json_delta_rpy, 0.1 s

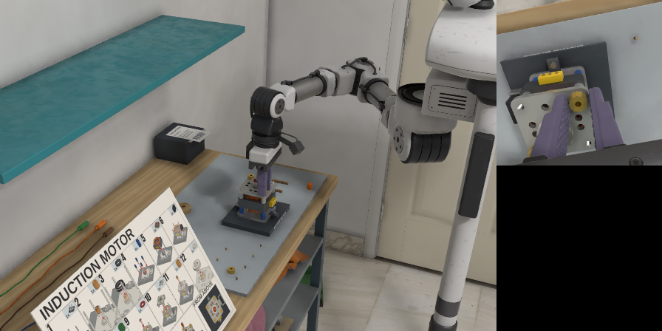R 590 42 940, 0 1 -100, -4 100 1, 21. Base. Camera 102 1380 1733, 33 -83 -46, -93 -38 2

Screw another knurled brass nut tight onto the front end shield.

{"arm": {"position": {"x": 0.1, "y": 0.0, "z": 0.0}, "rotation": {"roll": -0.1, "pitch": 0.2, "yaw": 12.8}}}
